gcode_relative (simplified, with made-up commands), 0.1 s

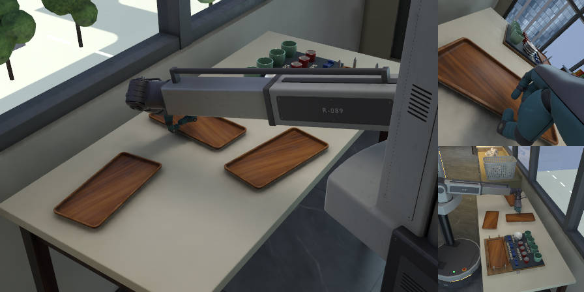R 732 221 847, 4 -21 -98, 19 -96 21, 5, tips 18 30 104, 18 65 105, 6 36 87, -9 32 78, -18 32 70. Base. Camera -576 891 1755, 71 -43 -56, -53 -85 -2

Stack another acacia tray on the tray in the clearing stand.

G91 G1 X0.0 Y0.0 Z0.0 A0.0 B0.0 C0.0 S4.8
